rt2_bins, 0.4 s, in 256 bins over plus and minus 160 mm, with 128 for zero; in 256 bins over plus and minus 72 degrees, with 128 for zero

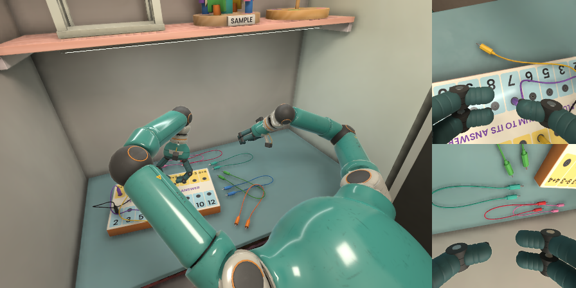R 573 -180 192, 66 21 -72, -1 96 26, 22, tips 0 -20 129, 12 19 131, -12 19 131. L 530 185 174, -18 35 -92, 54 82 20, 20, tips 0 20 128, 12 -17 130, -12 -17 130. Base. Camera -77 373 716, 72 -44 -54, -55 -84 -4

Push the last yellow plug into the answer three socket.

0 128 128 128 128 128 128 210 128 128 128 128 128 128 128 128 128 66 141 103 111 139 173 211 128 129 129 128 126 129 128 126 129 128 128 128
